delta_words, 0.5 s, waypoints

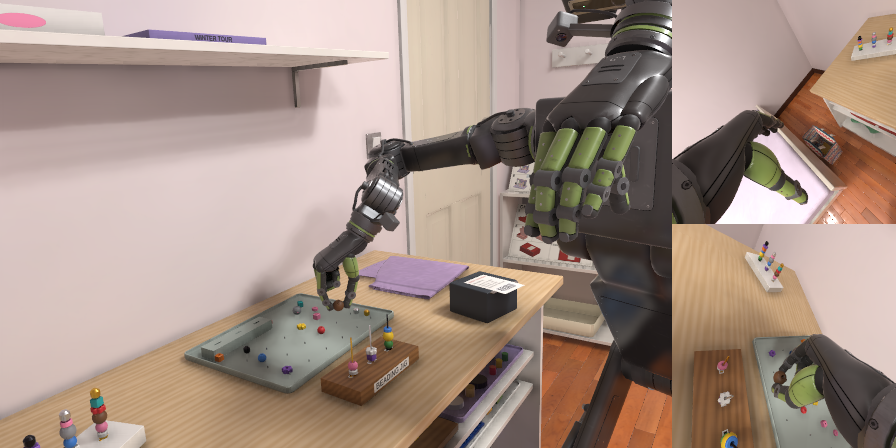R -23 373 954, 0 100 1, -98 0 -21, 9, tips 15 30 124, 15 62 125, 7 45 64, -10 42 58, -22 42 52. L 213 109 458, 0 100 0, 85 0 53, 96, tips 15 12 123, 21 -106 124, 4 -106 125, -13 -107 122, -28 -104 102. Base. Camera 511, -2 22 97, 100 7 0

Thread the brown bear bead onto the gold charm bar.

R right 20 up 6 near 79 ccw 16 close 9t500506498i501494498m500500500r500500500l500500500 L right 0 tipaway 0 B500500500
